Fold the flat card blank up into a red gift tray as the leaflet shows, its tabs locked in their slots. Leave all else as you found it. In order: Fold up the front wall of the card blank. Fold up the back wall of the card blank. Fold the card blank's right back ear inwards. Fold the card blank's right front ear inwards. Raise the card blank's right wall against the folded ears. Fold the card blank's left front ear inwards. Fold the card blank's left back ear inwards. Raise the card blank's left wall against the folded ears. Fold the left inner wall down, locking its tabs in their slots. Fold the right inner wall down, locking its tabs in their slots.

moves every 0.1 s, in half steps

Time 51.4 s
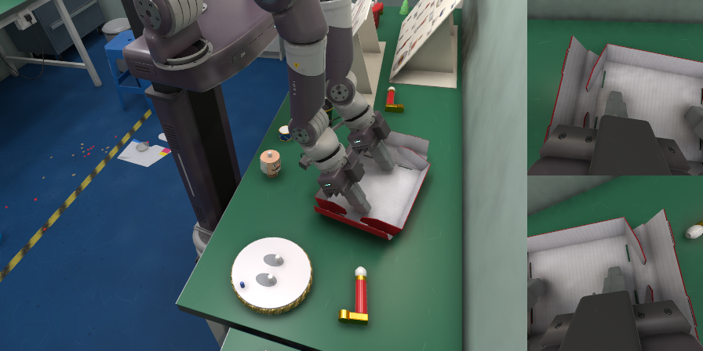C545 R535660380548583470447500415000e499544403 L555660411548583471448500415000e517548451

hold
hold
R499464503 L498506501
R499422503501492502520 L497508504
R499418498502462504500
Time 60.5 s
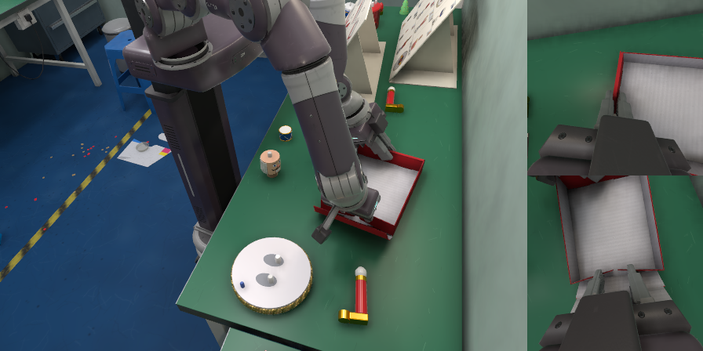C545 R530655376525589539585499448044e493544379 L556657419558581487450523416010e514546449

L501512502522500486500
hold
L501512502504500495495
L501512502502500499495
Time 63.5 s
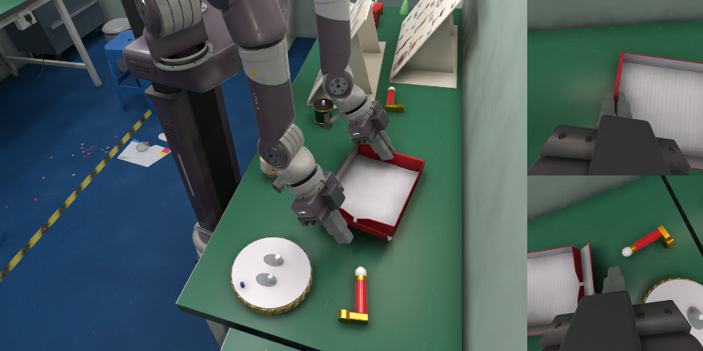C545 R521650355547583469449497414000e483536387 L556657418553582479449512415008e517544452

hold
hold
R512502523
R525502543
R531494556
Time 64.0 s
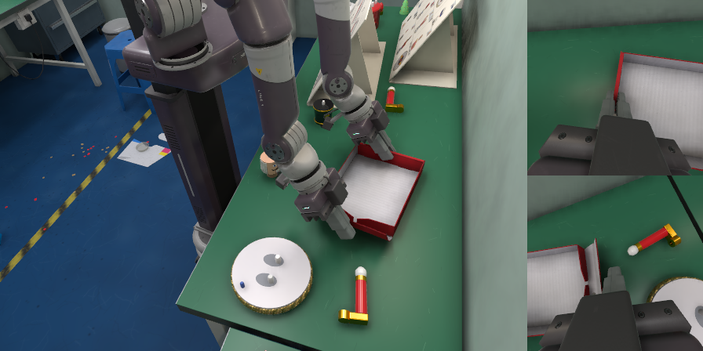C545 R523651359546583469449497414000e485536390 L556657418553582479449512415008e517544452

R531484556
R530484552
R527488547
R526494545
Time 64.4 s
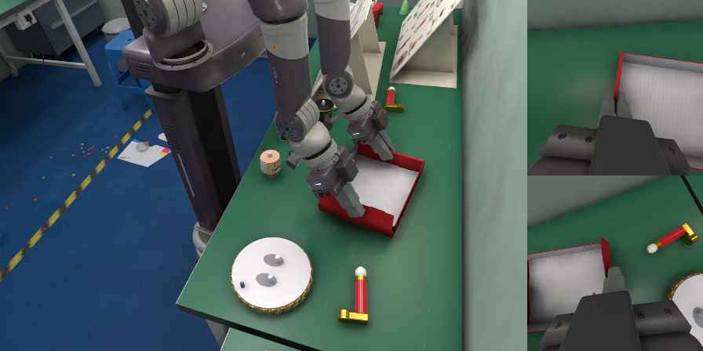C545 R529648370546583469448496414000e491532398 L556657418553582479449512415008e517544452

R524496537504500498518
R515500524504500495500
R506506511504498495532
R498514501500498500500
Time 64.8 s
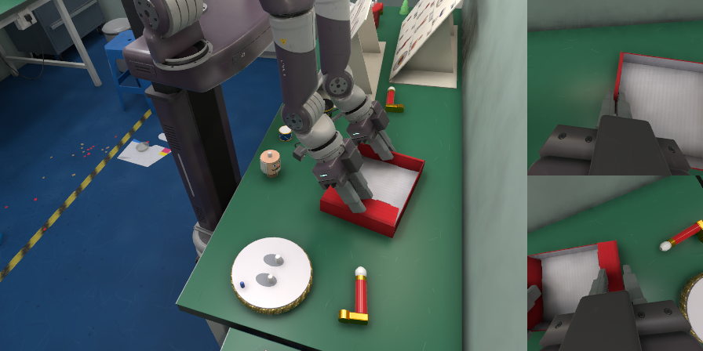C545 R532648375548583470449499414033e493533401 L556657418553582479449512415008e517544452

R495518496496500505500
R498522496489500508500
R500522500484500508500
R501522502482500509500
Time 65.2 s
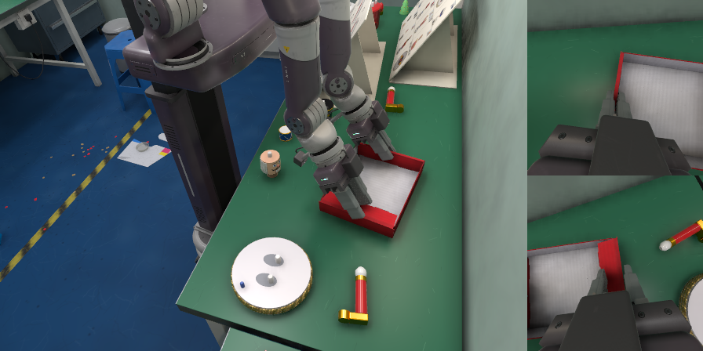C545 R532652374545582465449491414033e495537402 L556657418553582479449512415008e517544452

R499522503485500510500
R498526501490500507500
R497524499
R499514498
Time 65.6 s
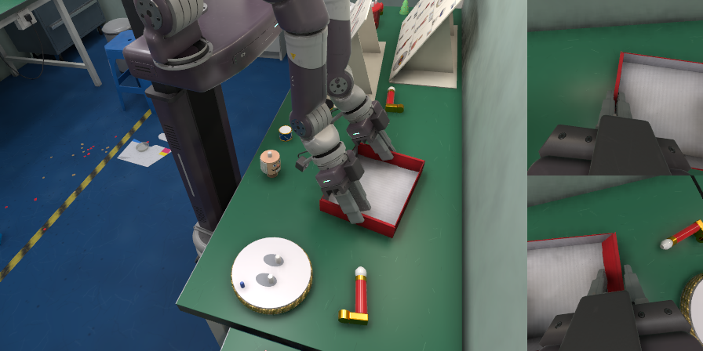C545 R532657374541582459450483415033e499542404 L556657418553582479449512415008e517544452

hold
hold
hold
hold
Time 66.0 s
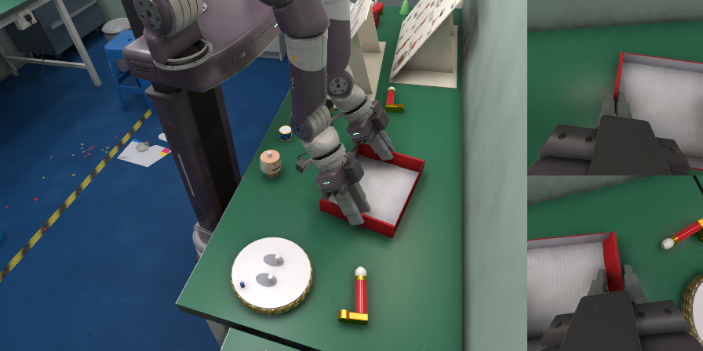C545 R532658374541582459449483415033e499542404 L556657418553582479449512415008e517544452

R497500499507502496492
R495500498516502492500
R495500498512502494492
hold
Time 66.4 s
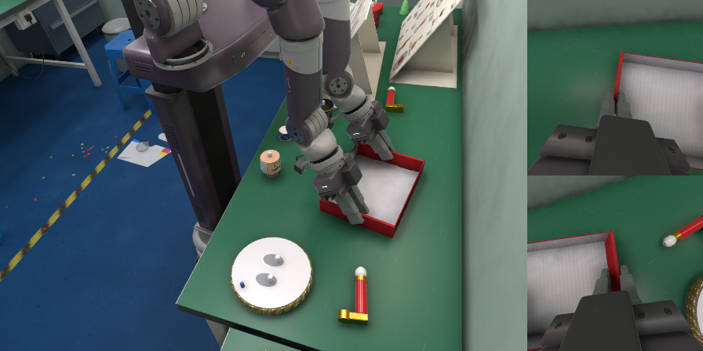C545 R531658374544583465448491415020e497542401 L556657418553582479449512415008e517544452

R498500501500502500492
hold
hold
R500500500498500501493
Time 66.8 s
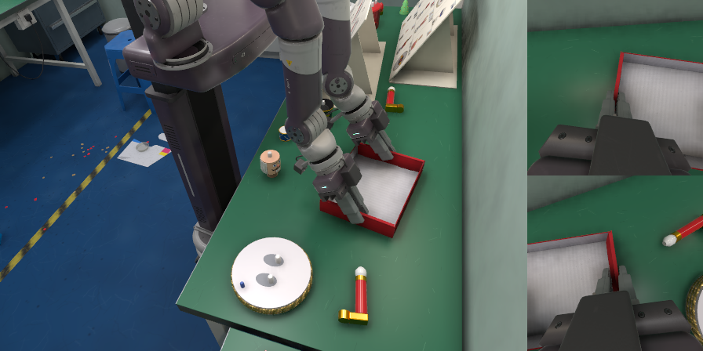C545 R531658374544583465448492415016e496542401 L556657418553582479449512415008e517544452

hold
hold
R499500503500500500494
R501500502500500500494
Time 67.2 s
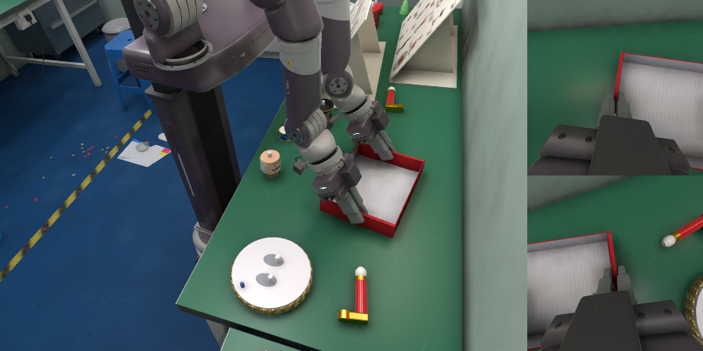C545 R531657373544583465448492415012e496542401 L556657418553582479449512415008e517544452

hold
R502500504498502501496
hold
R502500504500500500496
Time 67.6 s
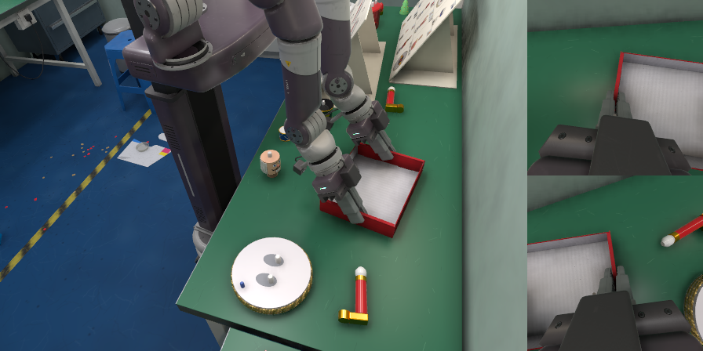C545 R531657373544583465448491415010e496542401 L556657418553582479449512415008e517544452

R502500504500500500500
hold
hold
R502502504502500499500
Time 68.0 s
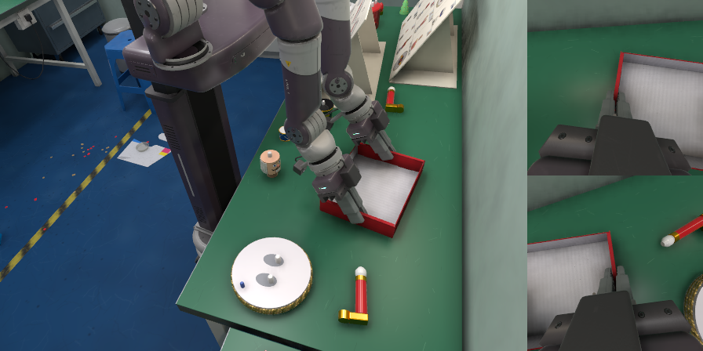C545 R531657373544583465448491415010e496542401 L556657418553582479449512415008e517544452

R502504504508500494500
R502506504
R501508502495500503500
R501510502481500512500
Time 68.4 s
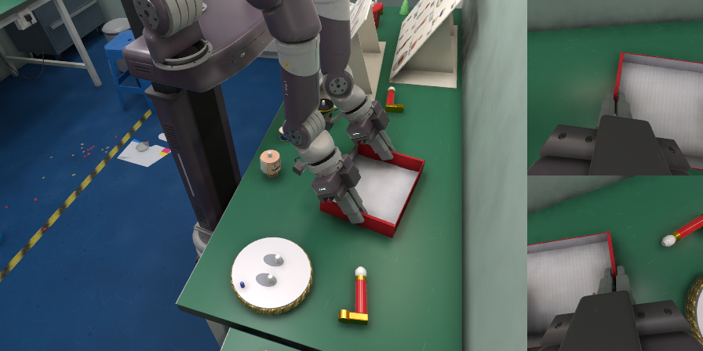C545 R531657373544582464448491415010e496542400 L556657418553582479449512415008e517544452

R501510502474500516500
R501510502473500518500
R501510502473502518500
R500512500476502515495
